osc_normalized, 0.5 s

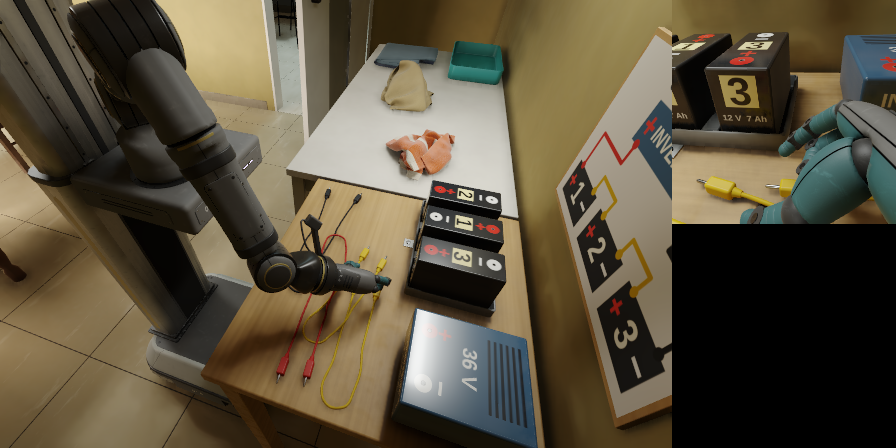R 527 -55 45, 15 72 -68, 98 -21 0, 34, tips 13 6 105, 13 70 105, 5 37 63. Base. Camera 571 -425 545, -21 67 -71, 95 32 2

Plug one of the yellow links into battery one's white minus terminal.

[0.000, 0.002, -0.004, 0.000, 0.000, 0.000, 0.47, -0.001, 0.024, 0.000, 0.000, -0.023, -0.002, 0.000, 0.000, 0.000, 0.000, 0.000, 0.000]
